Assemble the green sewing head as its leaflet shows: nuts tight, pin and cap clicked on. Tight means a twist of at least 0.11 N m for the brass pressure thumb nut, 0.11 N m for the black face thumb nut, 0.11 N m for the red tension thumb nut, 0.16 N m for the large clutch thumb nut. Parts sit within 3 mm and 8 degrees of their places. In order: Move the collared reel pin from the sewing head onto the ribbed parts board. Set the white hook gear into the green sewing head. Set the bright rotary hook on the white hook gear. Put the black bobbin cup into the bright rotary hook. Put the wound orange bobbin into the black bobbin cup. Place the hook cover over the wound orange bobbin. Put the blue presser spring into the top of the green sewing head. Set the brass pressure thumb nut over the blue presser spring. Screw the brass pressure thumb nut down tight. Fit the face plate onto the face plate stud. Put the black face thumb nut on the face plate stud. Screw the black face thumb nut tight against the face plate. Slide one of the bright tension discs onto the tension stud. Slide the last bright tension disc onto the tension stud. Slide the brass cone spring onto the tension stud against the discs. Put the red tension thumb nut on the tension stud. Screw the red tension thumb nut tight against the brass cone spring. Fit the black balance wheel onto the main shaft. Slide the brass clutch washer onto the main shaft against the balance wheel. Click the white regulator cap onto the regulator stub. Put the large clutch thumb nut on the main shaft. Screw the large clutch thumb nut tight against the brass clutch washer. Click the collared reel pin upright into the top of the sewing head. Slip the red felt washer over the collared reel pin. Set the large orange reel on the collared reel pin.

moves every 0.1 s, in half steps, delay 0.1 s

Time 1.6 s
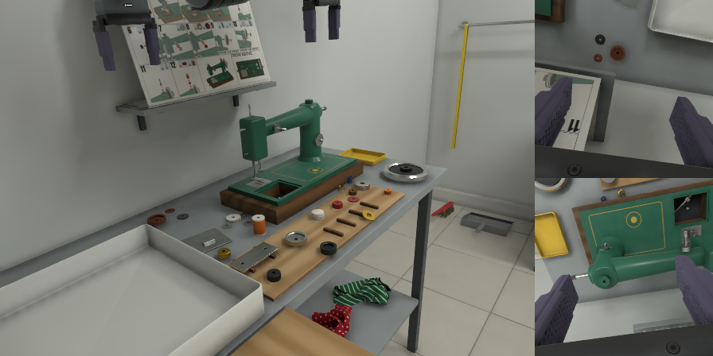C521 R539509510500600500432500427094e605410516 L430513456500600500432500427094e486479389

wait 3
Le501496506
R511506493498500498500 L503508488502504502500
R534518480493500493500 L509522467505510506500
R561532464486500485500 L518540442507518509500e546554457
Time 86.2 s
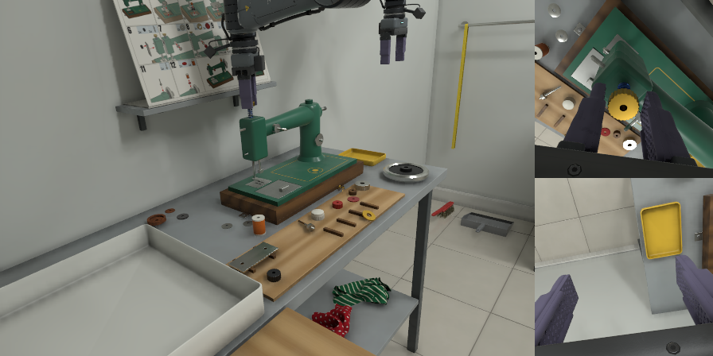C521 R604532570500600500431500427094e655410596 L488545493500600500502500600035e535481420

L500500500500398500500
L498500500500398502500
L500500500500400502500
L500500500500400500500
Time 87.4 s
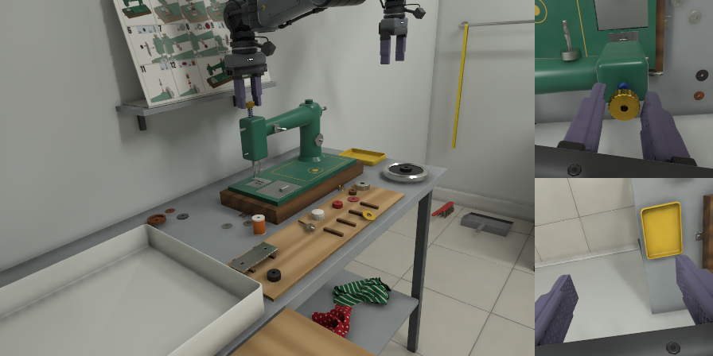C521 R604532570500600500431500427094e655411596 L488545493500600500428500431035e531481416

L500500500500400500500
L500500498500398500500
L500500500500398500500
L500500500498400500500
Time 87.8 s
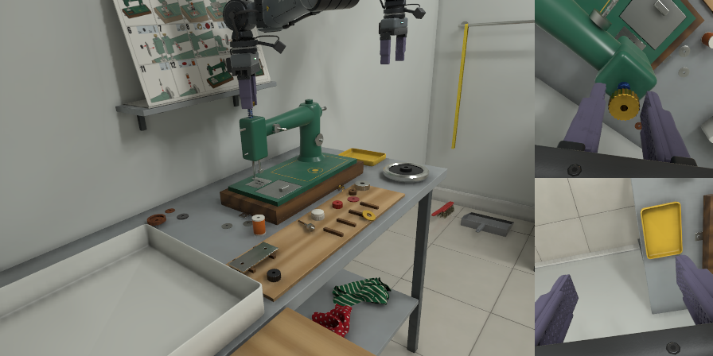C521 R604532570500600500431500427094e655411596 L488545493500600500498500400035e528482419

L498500500498400500500
L498500500500398500500
L502500500500422500500
L502500500500464500500
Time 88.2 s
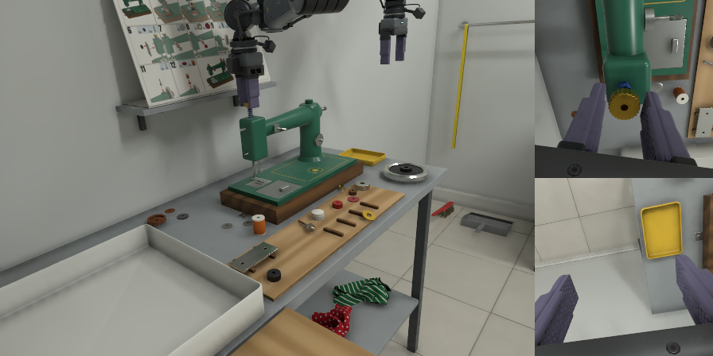C521 R604532570500600500431500427094e655411596 L488545493500600500564500423035e524483422

L498500500500492500500
L500502500
L500500500500502500494
hold
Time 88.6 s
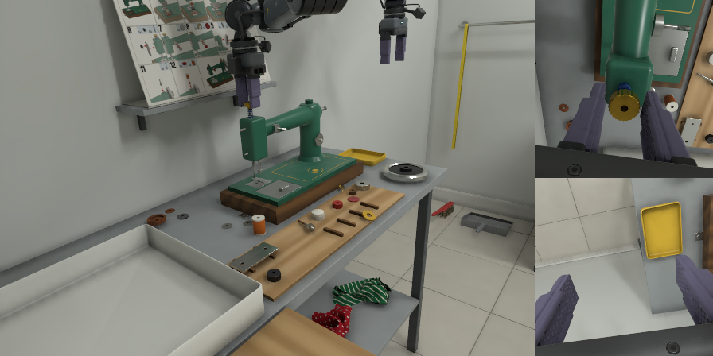C521 R604532570500600500431500427094e655411596 L488545493500600500567500425035e524483422

L500500500500500500500
hold
L500500500500500500494
hold
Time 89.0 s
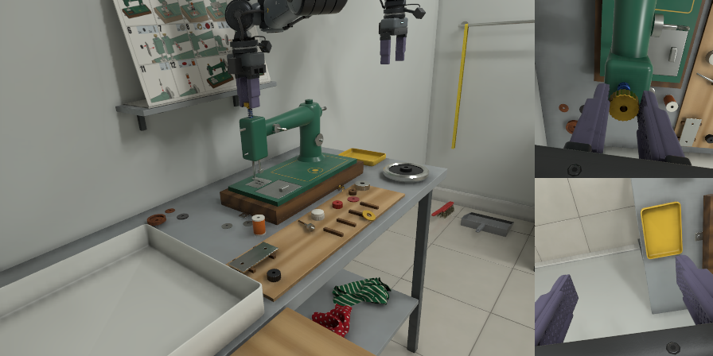C521 R604532570500600500431500427094e655411596 L488545493500600500567500425024e524483422

L500500500500500500494
hold
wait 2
L500500500500524500500
L500500500500566500500
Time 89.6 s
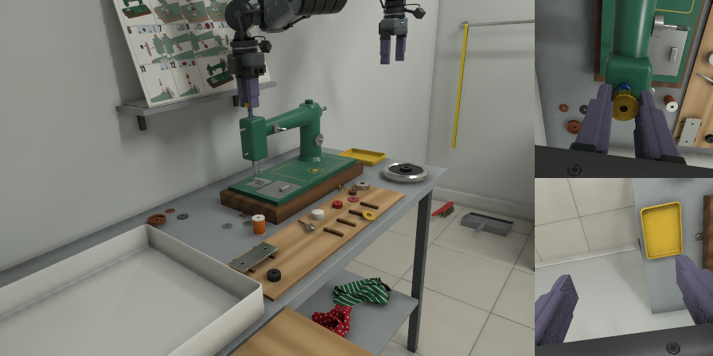C521 R604532570500600500431500427094e655411596 L488545493500600500565500424024e524483422

L500500500500592500500
L500500500500600500500
L500500500500602500500
L500500500500602500500
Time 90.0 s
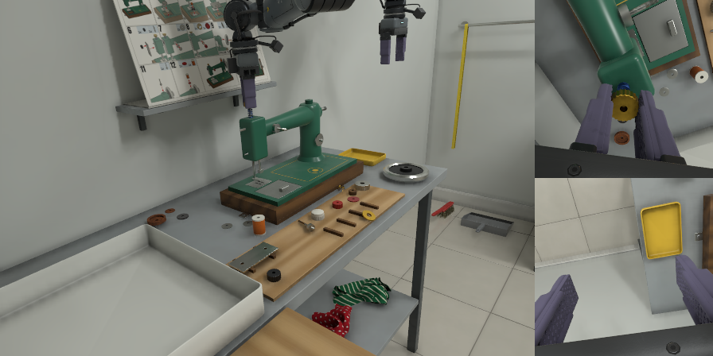C521 R604532570500600500431500427094e655411596 L488545493500600500501500400024e528482418

L498500500500602500500
L498500500500600500500
L498500502500600500500
L500500502500602500500
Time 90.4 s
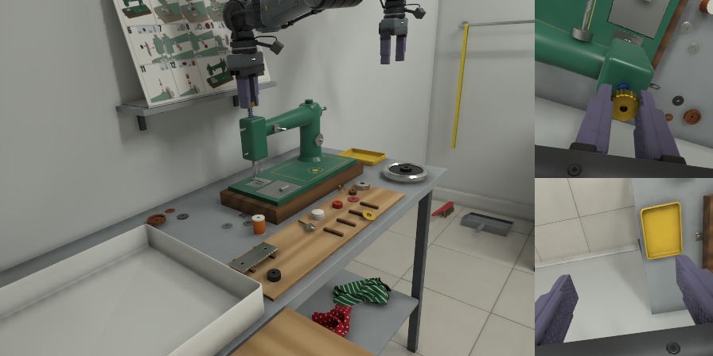C521 R604532570500600500431500427094e655411596 L488546493500600500430500429024e531481416

L500500502500602500500
L500500502500602500500
L500500502500600500500
L500500502500602500500
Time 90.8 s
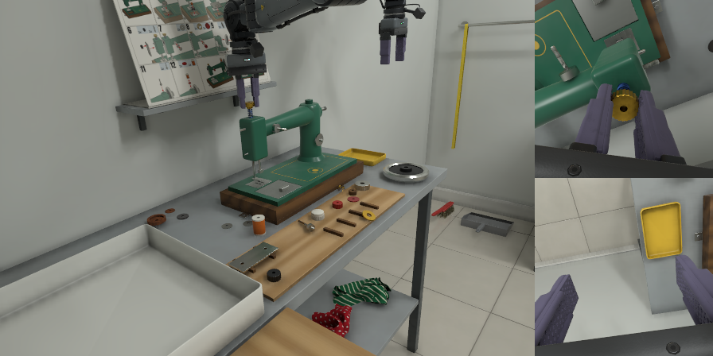C521 R604532570500600500431500427094e655411596 L488546493500600500400500500024e534480416

L500500502500602500500
L500500502500600500500
L500500502500602500500
L500500502500602500500
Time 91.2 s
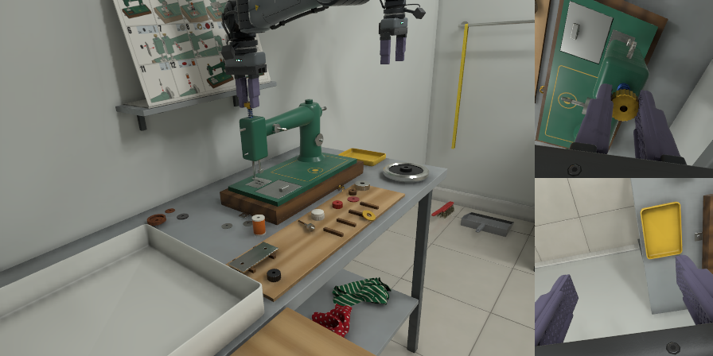C521 R604532570500600500431500427094e655411596 L488546493500600500429500570024e535481417

L500500502500602500500
L502500502500602500500
L502500502500600500500
L502500502500600500500
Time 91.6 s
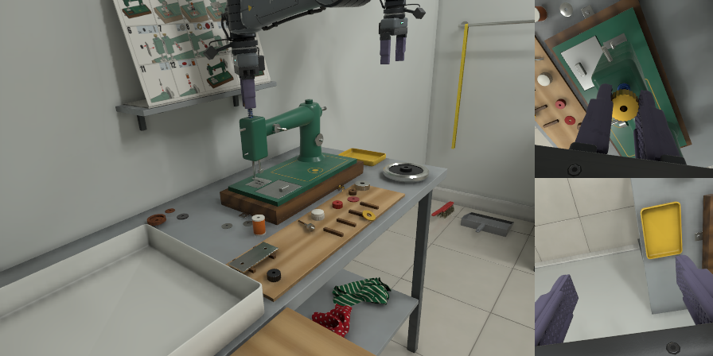C521 R604532570500600500431500427094e655411596 L488546493500600500500500600024e535481420

L502500500500602500500
L502500500500602500500
L502500500500602500500
L502500500500602500500
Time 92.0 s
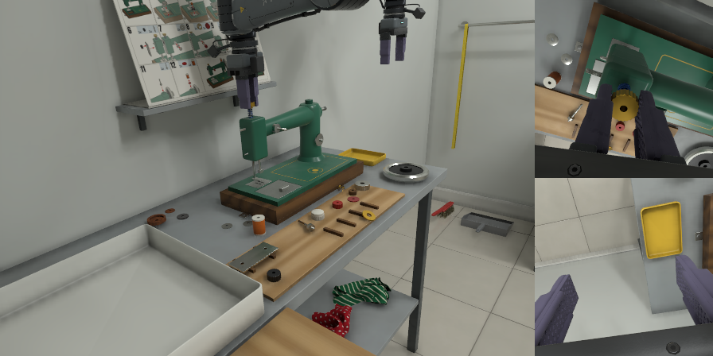C521 R604532570500600500431500427094e655411596 L488546493500600500570500571024e534482424

L502500500500602500500
L500500500500602500500e498502518
L500500500500578500500
L500500500500536500500
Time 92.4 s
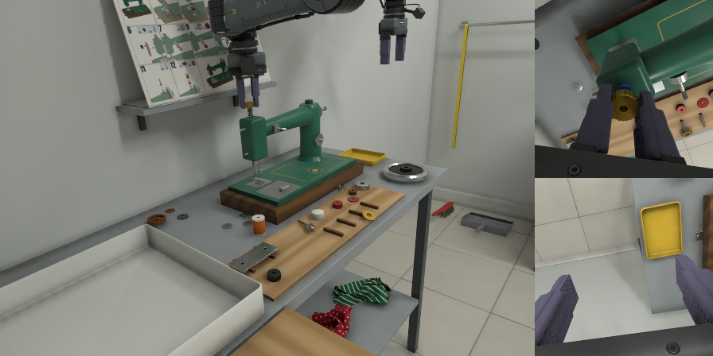C521 R604532570500600500431500427094e655411596 L488546493500600500600500503024e533483428

hold
hold
L500500500500498500511
hold
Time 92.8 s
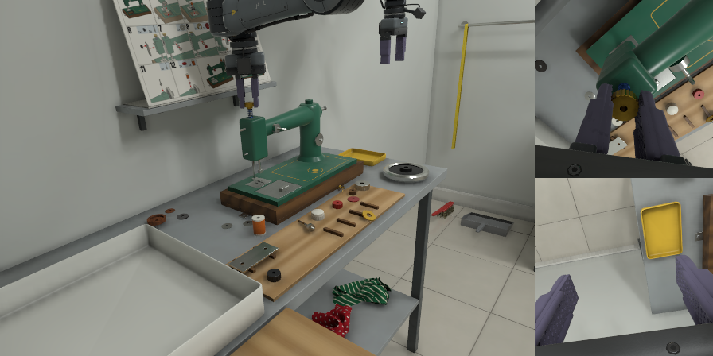C521 R604532570500600500431500427094e655411596 L488546493500600500600500494024e533483429

L500500500500500500500
hold
hold
hold
hold
